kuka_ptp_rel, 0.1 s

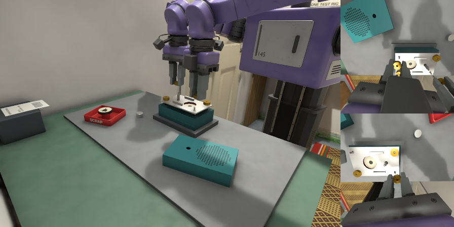R joints 109 39 76 104 -45 -103 -112, 490 -129 135, 0 -1 -100, 43 -90 0, 21. L joints 118 15 64 88 -36 -89 93, 512 19 135, 0 0 -100, 8 -100 0, 21. Torso joints 723. Base. Camera 866 448 325, -47 -78 -42, -86 51 2

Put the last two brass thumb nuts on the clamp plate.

R: PTP_REL {A1 0.12, A2 -0.05, A3 0.00, A4 0.07, A5 0.12, A6 -0.03, A7 0.12}
R: GRIP(11.4)
L: PTP_REL {A1 0.04, A2 -0.10, A3 -0.04, A4 -0.21, A5 0.15, A6 0.15, A7 -0.07}
L: GRIP(12.5)
